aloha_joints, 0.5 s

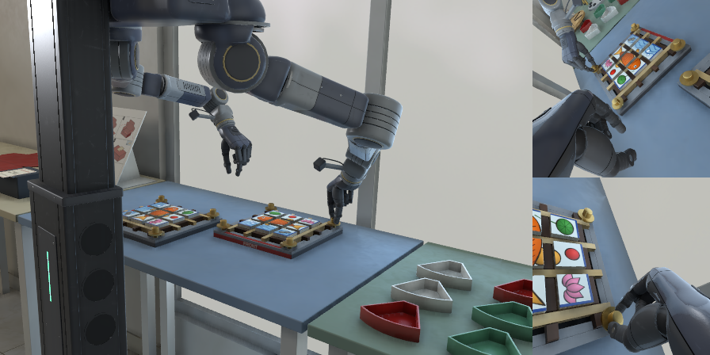R joints 22 68 -102 54 105 -36 -41, 592 -43 47, -1 3 -100, 50 86 2, 5, tips 16 33 124, 16 61 125, 7 45 63, -10 43 56, -22 42 51. L joints 52 76 -96 52 121 -78 -97, 525 310 124, 0 0 -100, 0 100 0, 13, tips 15 -27 125, 15 -67 125, 6 -44 74, -10 -40 66, -21 -39 59. Torso joints 650. Base. Camera -535 -953 491, 67 71 -23, 73 -68 2
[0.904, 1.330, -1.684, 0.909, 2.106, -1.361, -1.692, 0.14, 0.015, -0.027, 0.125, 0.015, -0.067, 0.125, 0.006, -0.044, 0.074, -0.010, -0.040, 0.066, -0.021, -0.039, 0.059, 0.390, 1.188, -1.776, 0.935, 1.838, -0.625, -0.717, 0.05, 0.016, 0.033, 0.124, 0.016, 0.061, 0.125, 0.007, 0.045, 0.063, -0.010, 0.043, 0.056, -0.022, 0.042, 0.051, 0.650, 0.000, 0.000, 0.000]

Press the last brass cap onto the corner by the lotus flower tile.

[0.905, 1.329, -1.684, 0.910, 2.106, -1.360, -1.693, 0.14, 0.016, -0.028, 0.125, 0.015, -0.066, 0.125, 0.006, -0.044, 0.073, -0.010, -0.040, 0.066, -0.021, -0.039, 0.059, 0.394, 1.194, -1.775, 0.945, 1.835, -0.627, -0.709, 0.00, 0.017, 0.043, 0.122, 0.017, 0.051, 0.122, 0.007, 0.045, 0.064, -0.010, 0.043, 0.056, -0.021, 0.042, 0.052, 0.650, 0.000, 0.000, 0.000]
